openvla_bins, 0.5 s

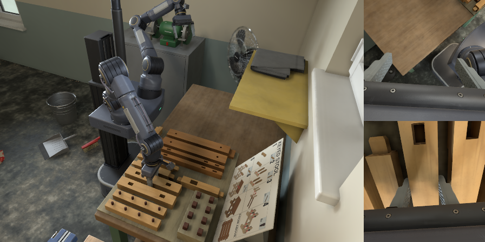R -128 263 1098, -5 78 63, -37 57 -74, 44. L 20 -539 1562, 19 98 6, -92 20 -33, 110. Base. Camera 928, 5 -78 -62

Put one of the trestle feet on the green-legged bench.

152 69 148 128 128 128 78 128 128 128 128 128 128 255 128 128 128
